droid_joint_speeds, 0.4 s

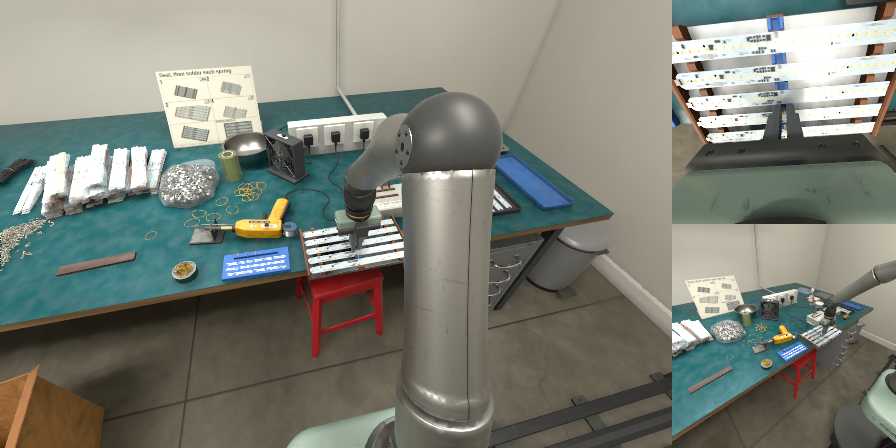R joints 9 28 7 108 -5 43 0, 528 -30 35, 0 0 -100, 2 -100 0, 7. Torso joints 375. Base. Camera 13 133 641, 70 -14 -70, -20 -98 0

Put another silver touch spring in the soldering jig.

[-0.03, -0.07, 0.01, -0.04, 0.01, 0.10, 0.03, 0.92, 0.000, 0.000, 0.000, 0.000]
